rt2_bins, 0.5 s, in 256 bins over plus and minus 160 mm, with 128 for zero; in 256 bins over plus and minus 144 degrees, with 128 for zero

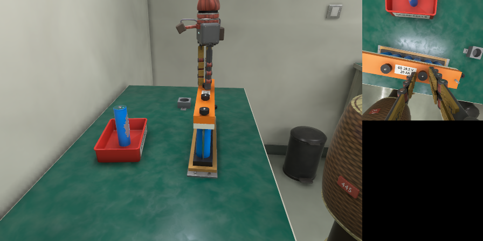R 480 -348 200, -1 0 -100, -10 -99 0, 34. Base. Camera 725 379 444, -19 -87 -45, -98 22 -1

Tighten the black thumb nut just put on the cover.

0 128 128 128 129 128 181 189 128 128 128
